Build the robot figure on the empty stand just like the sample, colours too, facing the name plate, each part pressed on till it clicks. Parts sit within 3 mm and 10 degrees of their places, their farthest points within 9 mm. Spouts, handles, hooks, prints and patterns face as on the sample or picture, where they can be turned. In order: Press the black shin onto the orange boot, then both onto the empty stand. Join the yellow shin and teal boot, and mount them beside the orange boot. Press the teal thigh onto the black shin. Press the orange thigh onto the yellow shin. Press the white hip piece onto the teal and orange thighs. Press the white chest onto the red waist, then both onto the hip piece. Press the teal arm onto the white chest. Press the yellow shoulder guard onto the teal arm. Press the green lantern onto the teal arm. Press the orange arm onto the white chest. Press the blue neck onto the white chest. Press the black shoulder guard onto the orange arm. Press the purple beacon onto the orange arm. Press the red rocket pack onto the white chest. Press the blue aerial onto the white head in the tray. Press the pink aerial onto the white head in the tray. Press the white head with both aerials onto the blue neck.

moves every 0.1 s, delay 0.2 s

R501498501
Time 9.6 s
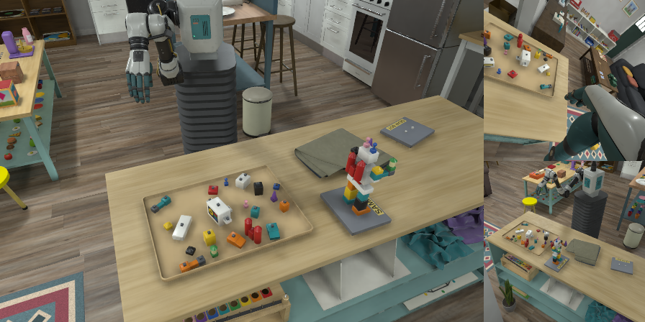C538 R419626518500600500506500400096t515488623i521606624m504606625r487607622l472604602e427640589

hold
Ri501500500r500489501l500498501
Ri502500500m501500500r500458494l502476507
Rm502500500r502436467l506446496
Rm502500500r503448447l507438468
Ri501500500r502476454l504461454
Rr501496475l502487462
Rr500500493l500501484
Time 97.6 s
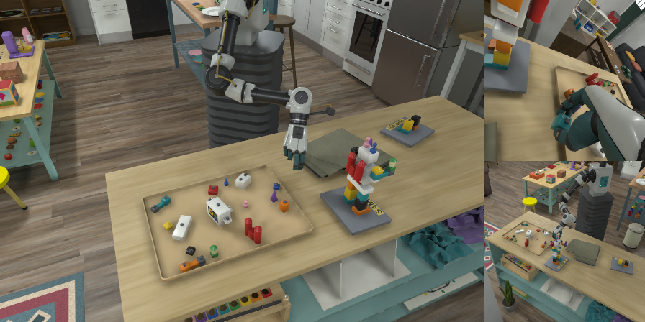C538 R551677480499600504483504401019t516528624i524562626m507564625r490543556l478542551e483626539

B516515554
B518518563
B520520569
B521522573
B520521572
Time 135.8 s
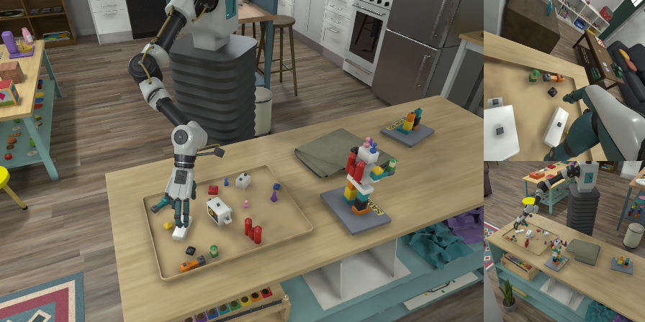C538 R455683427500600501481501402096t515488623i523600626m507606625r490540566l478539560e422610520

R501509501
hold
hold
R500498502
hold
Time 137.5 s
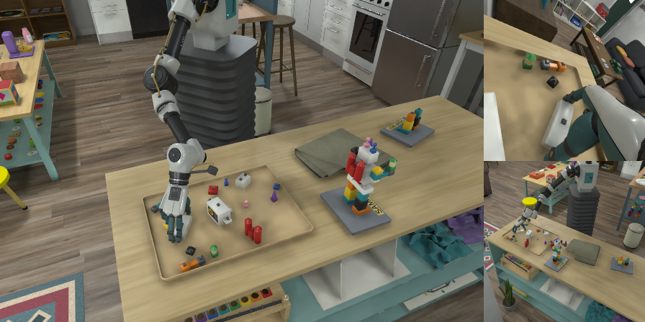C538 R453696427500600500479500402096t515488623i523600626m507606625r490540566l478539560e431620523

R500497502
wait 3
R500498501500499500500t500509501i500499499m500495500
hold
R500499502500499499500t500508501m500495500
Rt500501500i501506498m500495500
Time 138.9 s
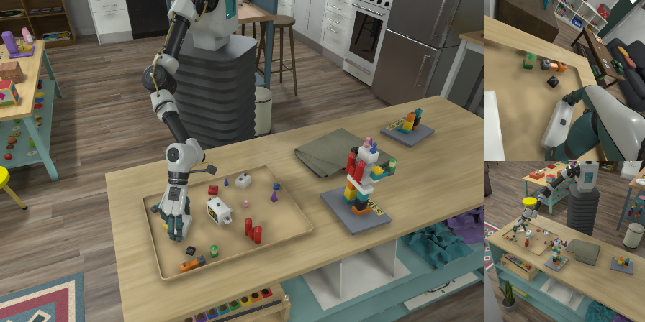C538 R453696427501600500480500402088t515494624i524599626m507595625r490540566l478539560e430619523

Rt500527502i499493502m500490500r500500497
R500493501t500526501i499492502m500487500l501501497
R500485501i499491502m500485500r500500497l501500497
R499474498499501501500t500522500r500500497
R500464495t500523500i500491502l500500498
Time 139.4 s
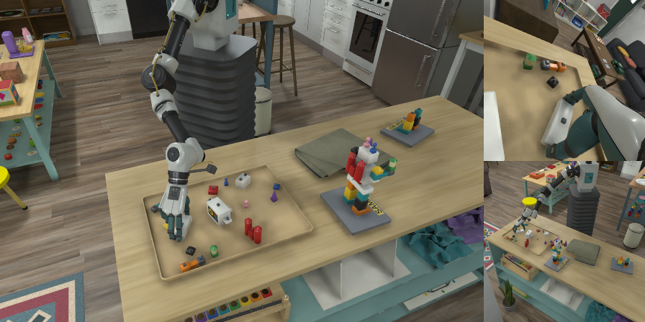C538 R452694427501600500480500402084t515499625i523599626m507597625r490540563l479540557e428618523

R502456489498503501500r500500497l500500498
R504452479496506501500
R505451473494510501500r500501497l500501498
R504450471494511501500
R501449473495512502500
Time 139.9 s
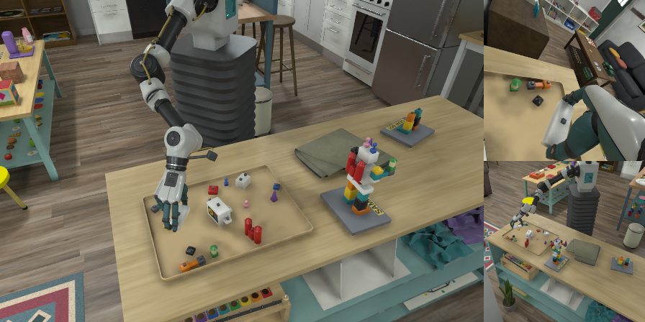C538 R453674419499600494472494404084t515498625i524598627m507596625r490540559l479540554e425607517

R497448475495513501500r500501499l500501498
R494446478496515500500
R491445482497516499500
R489445487498517499500m499486499r499501499
R486446491499517498500
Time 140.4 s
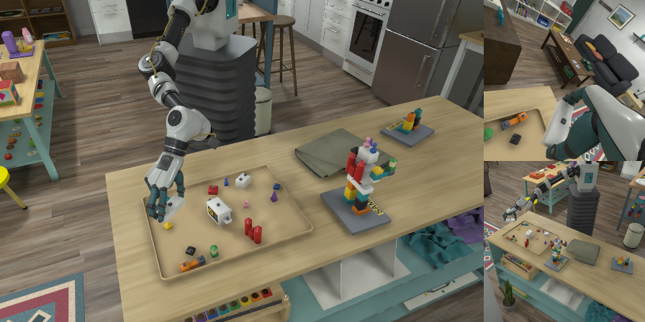C538 R451648405496599488450487414084t515498625i524598627m507596625r490542557l478541551e435602510

R485448497501518497500
R483449501502519495500
R483453507504518494500
R482456511505517493500
R484462515506516493500
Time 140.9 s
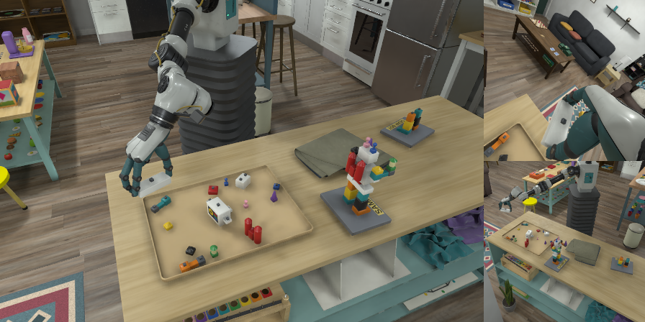C538 R444623403500600491425494434084t515498625i523598627m506596625r490542556l478542551e446592503

R487469517507514493500
R490475518507512493500
R491478518507510493500
R493483516505508495500
hold
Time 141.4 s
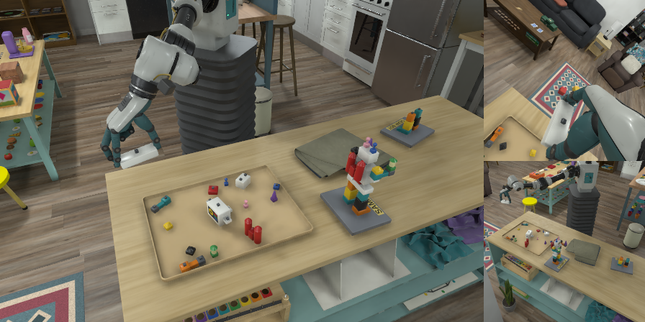C538 R438608409512599501412511454084t515498625i523598627m506596625r490542556l478542551e453581500

R499496506
R500498504500500500500
hold
hold
hold
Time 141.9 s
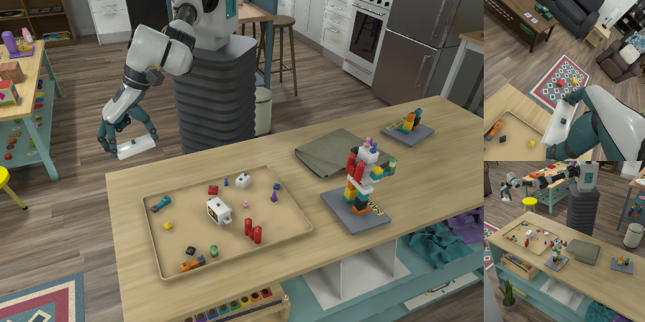C538 R437606411514599503411514457084t515498625i523598627m506596625r490542556l478542551e453579499

hold
B501501502
B505504508
B510509518
B515514528
B520518537
B525523545
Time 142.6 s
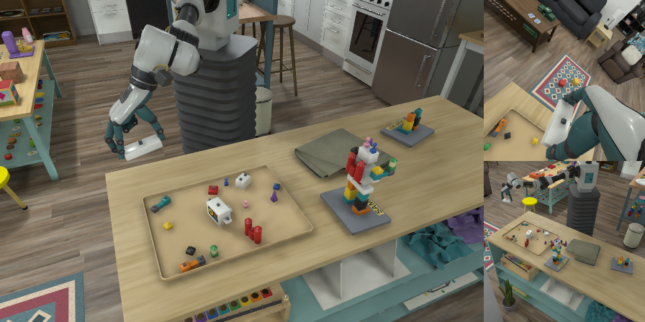C538 R451607411514599504413515453084t515498625i523598627m506596625r490542556l478542551e464579500

B530527553
B533530559
B535534566
B538537572
B541539576
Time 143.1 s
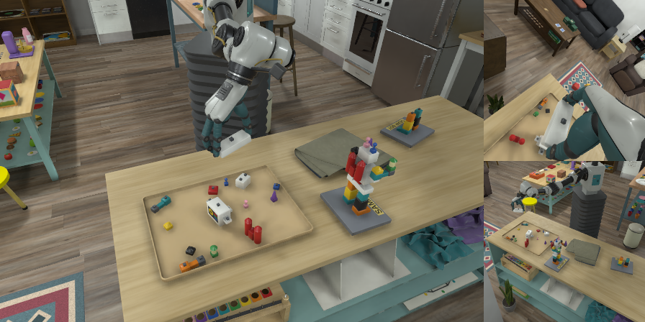C538 R509606415513599506423514438084t515498625i523598627m506596625r490542556l478542551e510579507

B541540577
B542542580
B543543582
B543542581
B542541580
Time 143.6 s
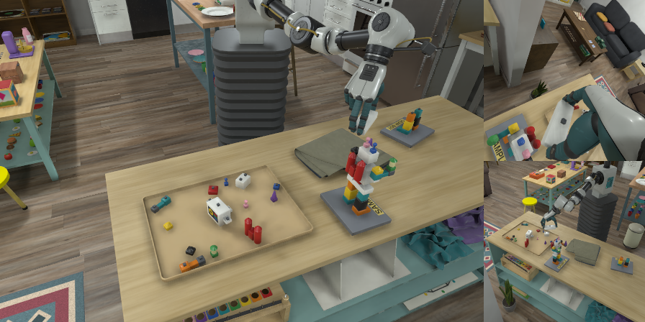C538 R606606450510599510447514417084t515498625i523598627m506596625r490542556l478542551e572579533

B541540577
B539538573
B536535568
B534532563
Rt499523500m501486499r500501499 B530528556
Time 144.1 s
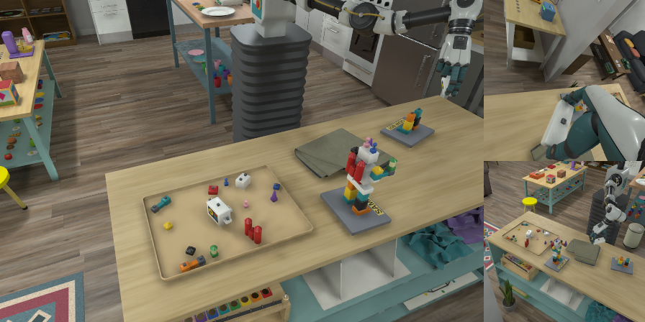C538 R672606499507599512470514406084t515498625i523598627m506596625r490542556l478542551e622579575

B527525549
B522520541
B518516532
B513511523
B508507513
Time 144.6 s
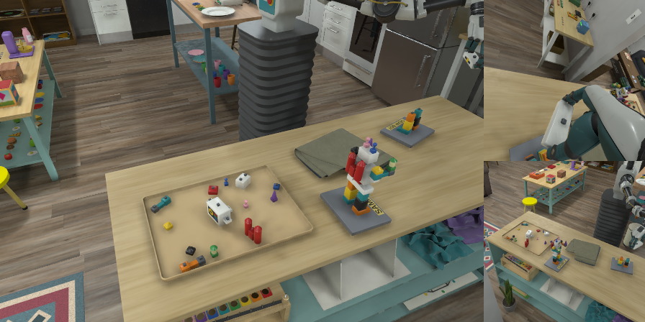C538 R711606545505599513489514402084t514498624i524598627m507596625r490543556l478542551e646579607

hold
Rt502524501
hold
hold
hold
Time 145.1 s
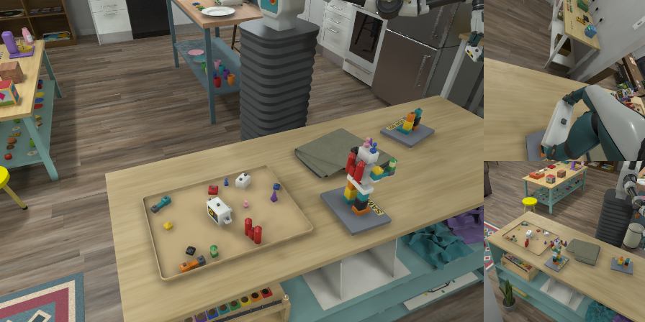C538 R716607553504599514492514401084t514498624i524598627m507596625r490543556l478542551e649579611

hold
hold
hold
hold
R495509504501505500500
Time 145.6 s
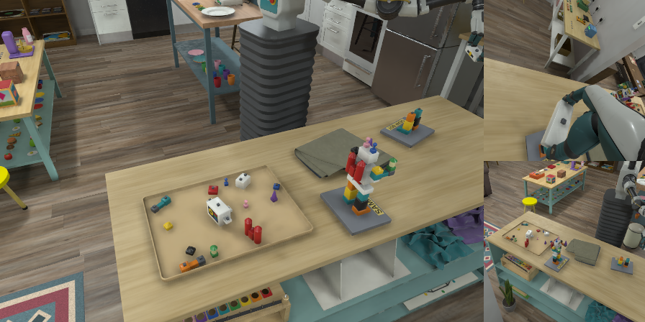C538 R717606553504599514492514401084t515498625i524598627m507596625r490543556l478542551e649579612

R493521507501510499500
R491532510501514499500
R487536509501516500500
R483540510501518501500
R479543510501519502500
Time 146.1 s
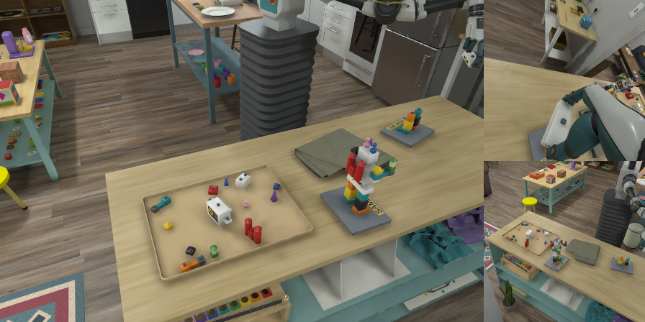C538 R715618556508599514475516404084t515498625i524598627m507596625r490543556l478542551e645586609

R475543509500519503500
R471543507499520504500
R468540506497520505500
R465539505497519505500t502524501m499486500
R462537504496518506500
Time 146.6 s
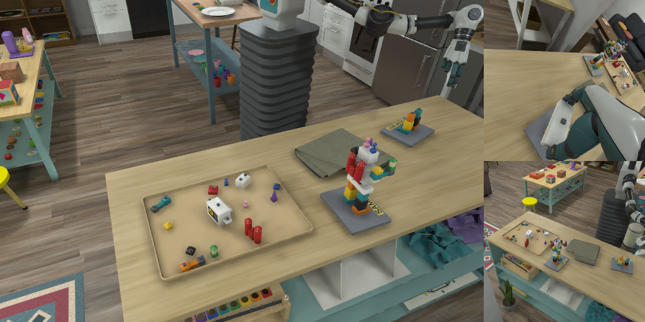C538 R705639559507599511447513416084t515498625i524598627m507596625r490543556l478542551e637595603

R460534503495518506500
R462530504495517506500
R468525503495514504500
R479520503496509501500
R488516503498504498500
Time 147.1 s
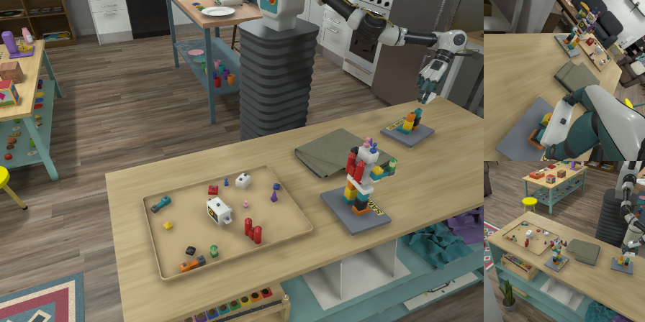C538 R687657560499600502423500436084t516498625i524598627m506595626r490543556l478542551e628599597

R495509503
hold
hold
hold
Rt500524500
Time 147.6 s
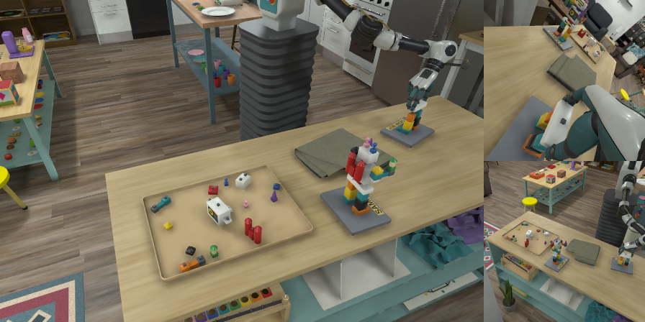C538 R684664560500600500420500441084t516498625i524598627m506595626r490543556l478542551e626600596

hold
R497497502
hold
hold
hold
R500500503t499528500i499489502m500484499
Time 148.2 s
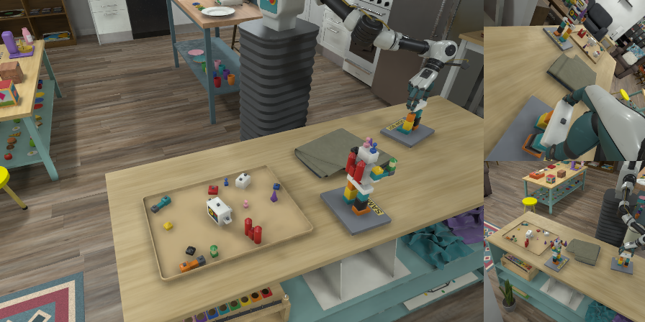C538 R684664560500600500420500440083t516498624i524598627m506596626r490543556l478542551e626599596

R501503504500499500500t500537498i499485502m500480498
R500505504t500538497i499484502m500479497
R499504503t501539497
R498503502m499478498
R498503501
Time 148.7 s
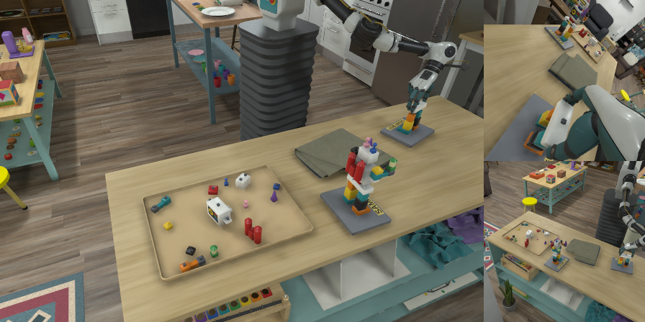C538 R685666561500600500420500440082t515499625i523597627m507596625r490543556l478542551e627603599

R498503501
R498503502
hold
hold
hold
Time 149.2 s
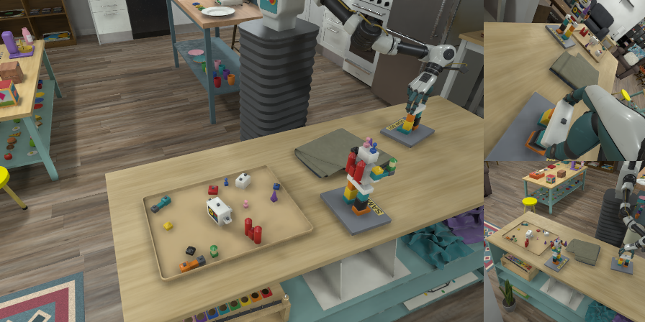C538 R685668561500600500420500440082t515499625i523597627m506596625r490543556l478542551e628605601

R497502502
R496505502
R496508503
R496510503
R496511504
R496512504t502541497m500480498
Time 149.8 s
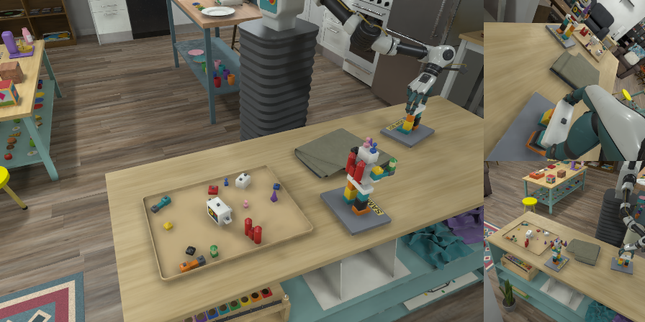C538 R685669561501600499420500440082t515499624i523597627m506595625r490543556l478542551e628606602

hold
hold
hold
R496513504t502549493i499481502m499476497
R496514504t503551492i499479502m499475497
Rt503552492m499474497
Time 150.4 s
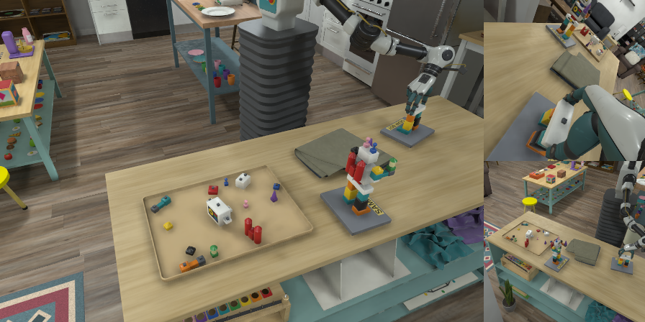C538 R685669561501600499420500440082t516499624i523597627m506595625r490543556l478542551e628606602

hold
R496514504
hold
hold
hold
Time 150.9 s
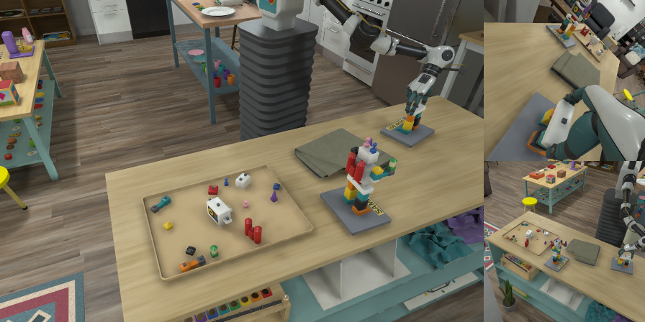C538 R685669561501600499420500440082t516499624i523596627m506595625r490543556l478542551e629607603

R496508504
R497503503
R498499502
R498496502
R497495502
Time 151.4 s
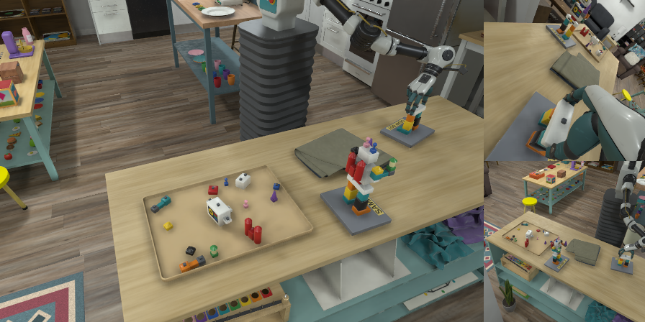C538 R685669561500600499420500440082t516499625i523596627m506595625r490543556l478542551e628606602

R497495502
hold
R498495501500500500500
hold
hold
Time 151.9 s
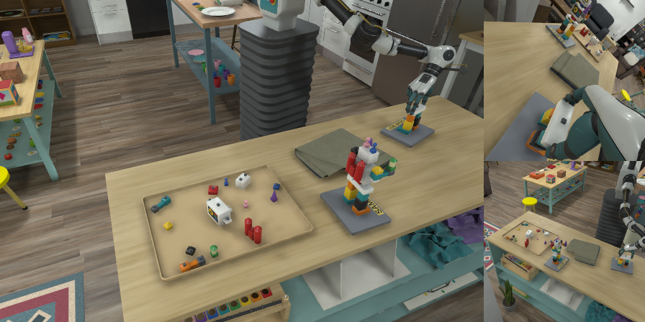C538 R685669561500600500420500440082t516499625i523596627m506595625r490543556l478542551e628605601

R497497502
hold
hold
hold
Rt502545495i499482502m500478498
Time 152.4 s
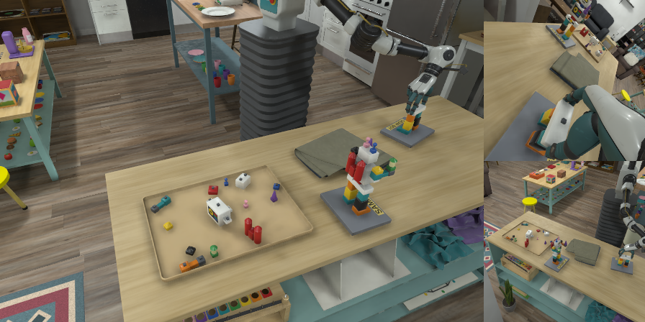C538 R685669561500600500420500440083t516498624i523597627m506596625r490543556l478542551e628605601

Rt500519501i500493501m500490500
Rt500499500i500501500m500501500
Rt500497500i500502500m500503500
Rt500496500i500503499m500505500
Rt500493499i500504499m500509500r500499504l500499503
Rt499493499i500506498m500506500
Rt499496499i500508497r500498507l501498506
Ri500505498
Rt500501500i501502499r500500504l500500503
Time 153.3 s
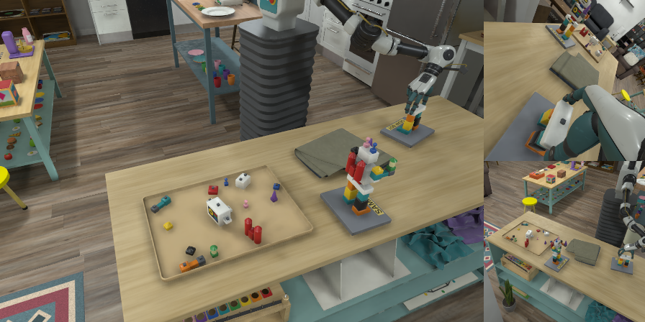C538 R685669561500600500420500440096t516489623i523602626m506604625r490542559l478541554e628605601

Rr500500502l500500502
Rr500500502l500500502
hold
R499490501500500501500i500504499
R500480501501500502500r500499501l501500501
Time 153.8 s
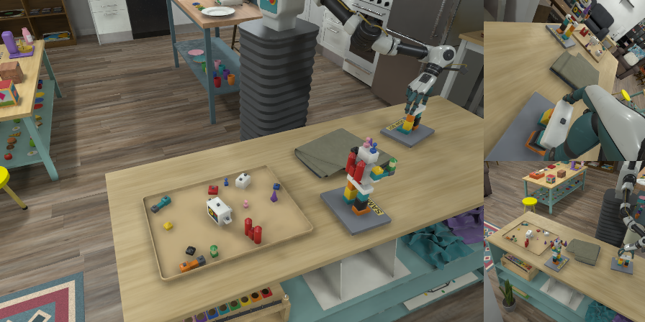C538 R685669561500600500420500440096t515489623i524600626m506604625r490541565l478539559e628605601

R505468498504498502500
R510461495508495502500
R512462496512493501500
R511470501515492501500
R508481507516490500500
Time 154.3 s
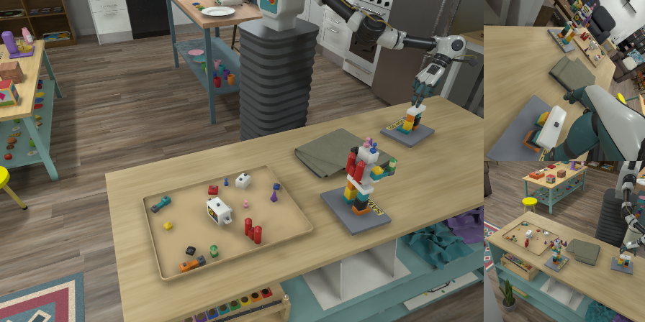C538 R689654560496599513425506434096t515489623i524604625m506604625r490540566l479539560e633599602

R506491514515487501500
R505496516514486500500
R505498519513485500500
R504499519513485500500
R504499519512484500500
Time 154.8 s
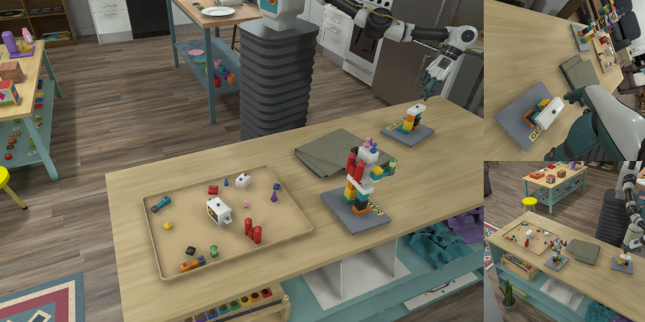C538 R694650565491593534439522424096t515489623i524604625m506604625r490540566l479539560e640596608

R504499519512484499500
R504499519511484499500
R504499519511484498500
R504499519511483498500
R503498519511483498500
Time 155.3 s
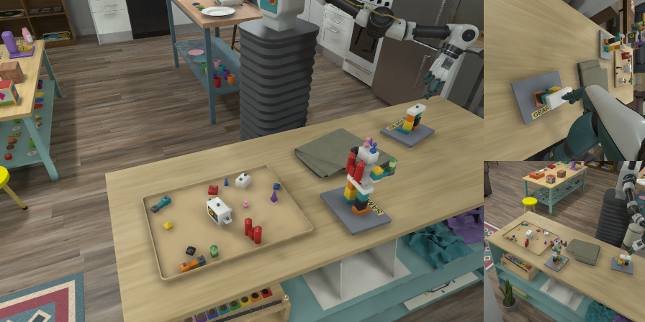C538 R697651575480585549462539416096t515489623i524604625m506604625r490540566l479539560e642596610

R503498519511483499500
R503498519510483498500
R503498519510483498500
R502498519510483497500
R502498519510483497500
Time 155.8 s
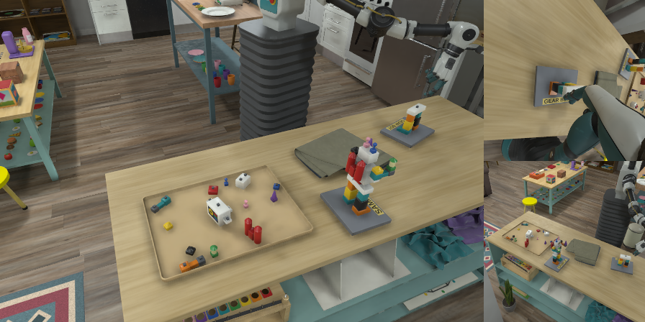C538 R700650583466576556489556418096t515489623i524604625m506604625r490540566l479539560e644596613

R501498518509483497500
R502497518509483497500
R502497517509483497500
R502497517510482497500
R501497517509483496500
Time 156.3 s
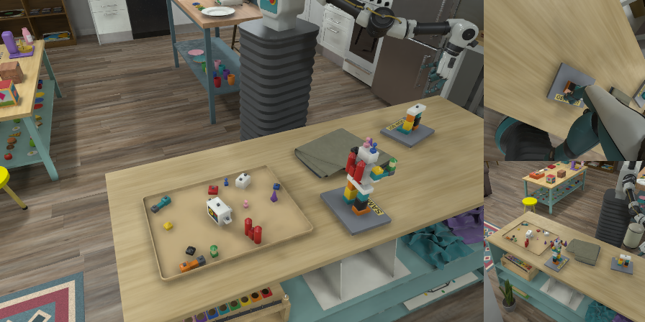C538 R702650592453569555516568429096t515489623i524604625m506604625r490540566l479539560e645597614

R501497517508483496500
R500497516508482496500
R501497517509482496500
R501497517508482495500
R501497517508483495500
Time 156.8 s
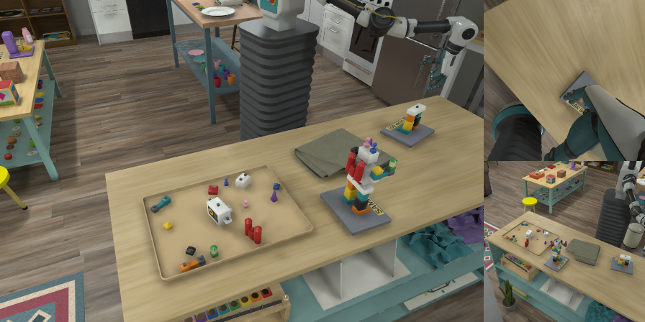C538 R704649599441564549540576449096t515489623i524604625m506604625r490540566l479539560e646597616

R501497516508483495500
R501497515508482495500
R501497515507482495500
R501497516507483495500
R501497516508483494500
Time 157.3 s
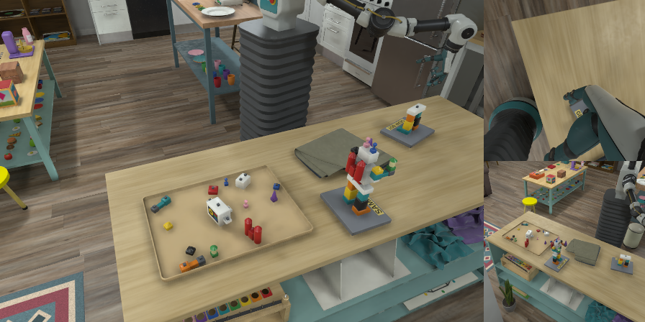C538 R706649606432563537559577475096t515489623i524604625m506604625r490540566l479539560e646598618

R501497515508482494500
R501497514507482494500
R501497515507483494500
R500497515507483494500
R500497514506483493500
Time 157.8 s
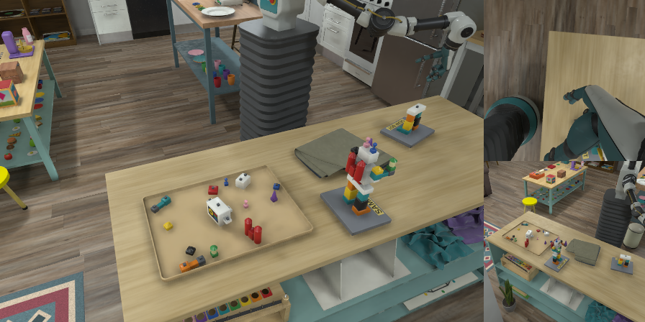C538 R708649613429567524569572505096t515489623i524604625m506604625r490540566l479539560e647599620

R501497514506482493500
R501498514506482493500
R502497515507483493500
R501498515507483493500
R501497514506483493500
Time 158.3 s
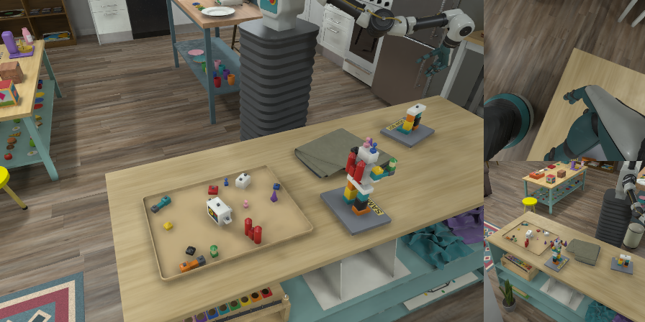C538 R710649619433574509571560537096t515489623i524604625m506604625r490540566l479539560e648600622

R501497515506482492500
R502497514506483492500
R501497514507483492500
R502497515507483492500
R502497515506483491500
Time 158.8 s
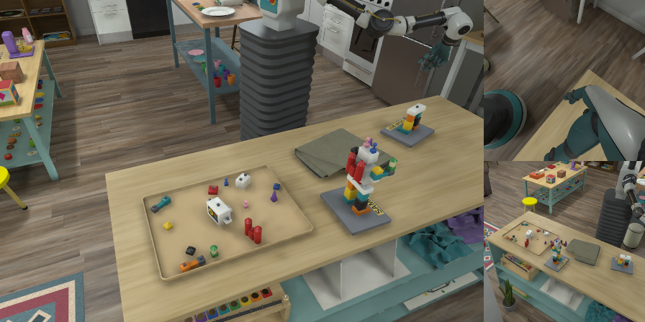C538 R712649625441581499564547561096t515489623i524604625m506604625r490540566l479539560e648601624

R502497516506483491500
R502497515506483491500
R502497515506483491500
R502497514505484491500
R501497515506484491500
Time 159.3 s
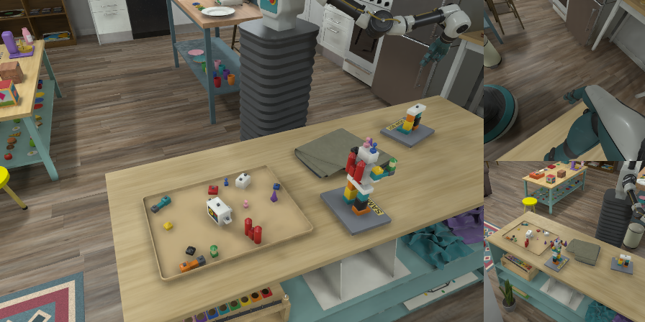C538 R715648632456589492547531583096t515489623i524604625m506604625r490540566l479539560e648602625

R501497516506483491500
R502496516506483491500
R502496517506484490500
R502495516506484489500
R502496516506484489500
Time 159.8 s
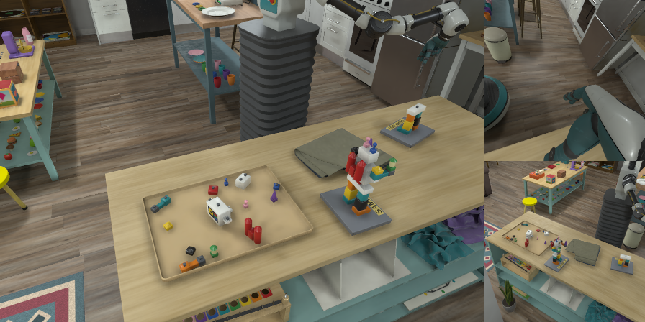C538 R718648640474596491525516596096t515489623i524604625m506604625r490540566l479539560e648603627

R502495516506484490500
R502496517506484490500
R502496517506484490500
R502496516506484490500
R500496511504489493500
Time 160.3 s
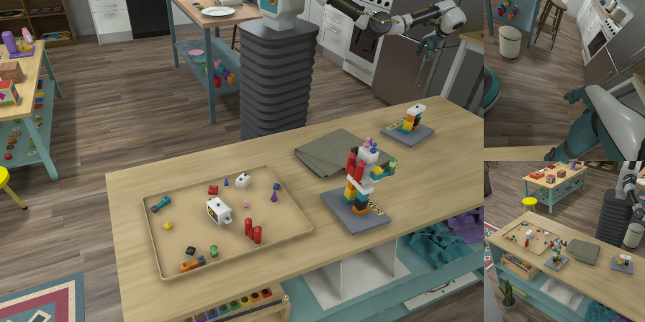C538 R721647648493600496499503600096t515489623i524604625m506604625r490540566l479539560e649604629

R499497505
hold
hold
R497499500500500499500
hold
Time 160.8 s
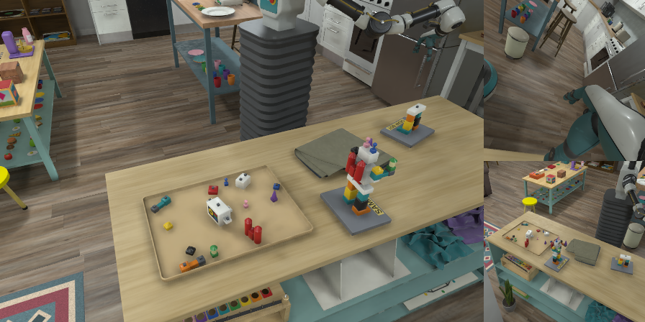C538 R722647651500600500489500599096t515489623i524604625m506604625r490540566l479539560e649605630

R498498500
B499500499
B494498494
B487495486
B479493478
